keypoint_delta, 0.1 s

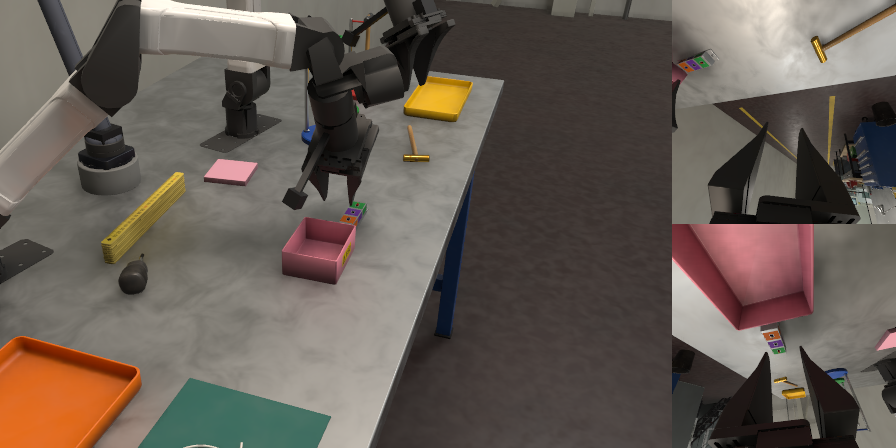R 13 477 879, 15 88 46, -95 -1 32, 40. L 138 368 1093, 39 84 -38, 72 -3 69, 40. Camera 1340, 1 51 86, 100 -2 0

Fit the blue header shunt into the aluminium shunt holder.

R474471494501498500501499500 L500500500500500500500500500
